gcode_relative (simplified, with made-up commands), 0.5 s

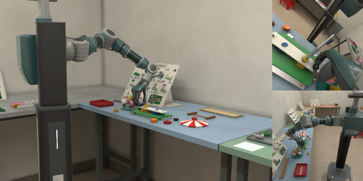R 158 -565 54, 0 -1 -100, -27 96 -1, 29, tips 14 25 124, 24 69 125, 6 69 125, -10 42 56, -22 42 51. Base. Camera -1556 307 424, 89 -44 -15, -44 -90 0

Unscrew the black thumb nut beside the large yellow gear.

G91 G1 X-0.7 Y0.8 Z0.3 A0.2 B-0.1 C-57.6 S29.5
M100 (ring) 0.1 0.0 1.8
M100 (little) 0.6 -2.0 3.0
